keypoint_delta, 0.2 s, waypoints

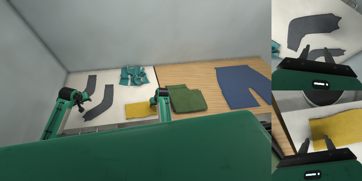R 157 782 333, -9 100 -2, -98 -10 -15, 55. L -367 675 324, -2 97 26, -93 7 -36, 50. Base. Camera 1609, 0 85 53, 100 0 0

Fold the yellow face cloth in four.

R501505500498500499499499499 L500500500 B500500500
